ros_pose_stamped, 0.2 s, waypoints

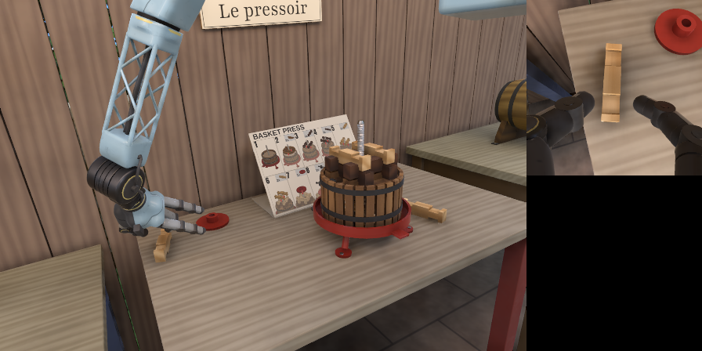R 853 113 99, 41 -49 -77, -76 -66 2, 44, tips 0 -35 176, 30 125 157, 0 32 178, -30 124 157. Camera 120 602 525, 55 -76 -34, -83 -55 -9
pose: {position: {x: 0.8529, y: 0.1128, z: 0.0985}, orientation: {x: 0.857, y: -0.388, z: 0.306, w: 0.149}}
gripper: {position: 0.0437}
thumb: {thumb_x: 0.0000, thumb_y: -0.0347, thumb_z: 0.1761}
index: {index_x: 0.0303, index_y: 0.1248, index_z: 0.1569}
middle: {middle_x: 0.0000, middle_y: 0.0322, middle_z: 0.1780}
ring: {ring_x: -0.0303, ring_y: 0.1244, ring_z: 0.1571}

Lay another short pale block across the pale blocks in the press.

pose: {position: {x: 0.8584, y: 0.1127, z: 0.0924}, orientation: {x: 0.857, y: -0.387, z: 0.309, w: 0.143}}
gripper: {position: 0.0439}
thumb: {thumb_x: 0.0000, thumb_y: -0.0355, thumb_z: 0.1761}
index: {index_x: 0.0303, index_y: 0.1253, index_z: 0.1569}
middle: {middle_x: 0.0000, middle_y: 0.0324, middle_z: 0.1784}
ring: {ring_x: -0.0303, ring_y: 0.1240, ring_z: 0.1570}
